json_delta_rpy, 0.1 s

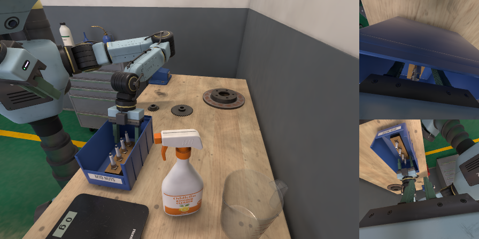R 392 90 306, -41 41 -82, -72 -70 0, 24. L 359 247 57, 20 -22 -96, 71 71 -1, 66. Camera 866 133 489, -68 46 -57, 56 83 0

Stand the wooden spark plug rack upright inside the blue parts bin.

{"left": {"position": {"x": 1.1, "y": 0.1, "z": 20.9}}}
